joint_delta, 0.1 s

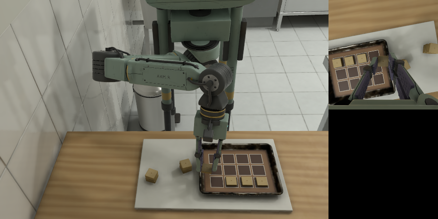R joints 64 108 -65 124 101 -95 -105, 650 8 73, 32 -6 -95, -19 -98 0, 28. Torso joints 508. Camera 1178 -46 772, -73 -7 -68, -5 100 -6

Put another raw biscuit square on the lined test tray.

R469483486487482517437497
